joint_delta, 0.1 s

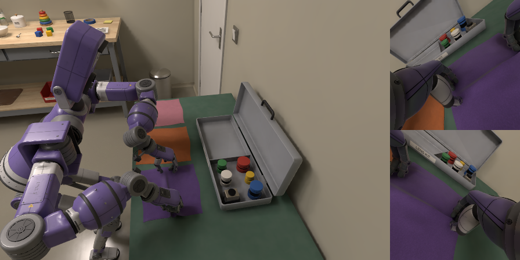R joints 124 95 -92 130 -118 57 -136, 453 -347 813, 0 0 -100, 100 0 0, 5, tips 16 37 121, 22 61 123, 6 54 121, -10 40 64. L joints 128 -4 -95 103 55 -96 107, 454 -157 815, 0 0 -100, -100 0 0, 30, tips 15 -23 124, 24 -76 126, 6 -60 126, -10 -40 66. Torso joints 262. Base. Camera 456 -856 1613, 13 76 -64, 99 -17 0

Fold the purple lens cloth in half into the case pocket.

R499499499499497498502495t503523489i499487496m499487495r500500497 L498499498499501501499493t500493498i499505499m500505499r500500499 B500500500
